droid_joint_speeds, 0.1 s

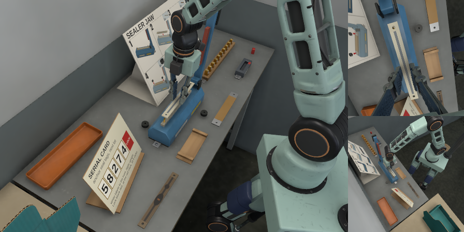R joints 37 26 -8 115 6 39 65, 340 -303 136, -1 0 -100, -91 41 1, 21. Torso joints 385. Base. Camera 359 462 841, -1 -69 -72, -99 -7 8

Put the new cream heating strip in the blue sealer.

[0.01, 0.15, 0.00, -0.09, 0.04, -0.05, 0.01, 0.92, 0.001, 0.000, 0.000, 0.00]
